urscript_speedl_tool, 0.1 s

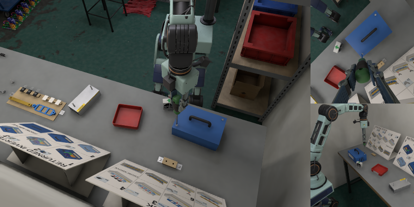R 46 623 394, 0 100 0, 64 -1 -77, 30. Base. Camera 875, -5 84 53, 100 5 0

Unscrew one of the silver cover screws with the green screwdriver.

speedl(in_tool([0.000, 0.000, 0.003, 0.00, -0.01, 2.20]), a=5)
rq_move(255)
set_base([0.000, 0.000, 0.00])
